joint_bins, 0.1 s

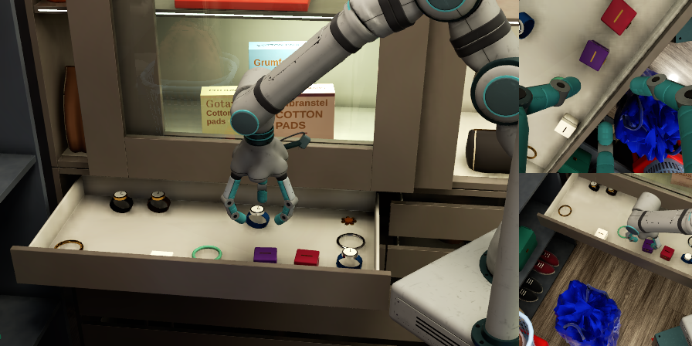R joints -33 27 -5 111 -11 45 -99, 532 204 190, 10 -9 -99, -75 65 -13, 70, tips 0 -45 179, 39 22 179, -39 22 179. Camera -565 1025 1017, 71 -53 -48, -60 -80 -1

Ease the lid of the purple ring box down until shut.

done
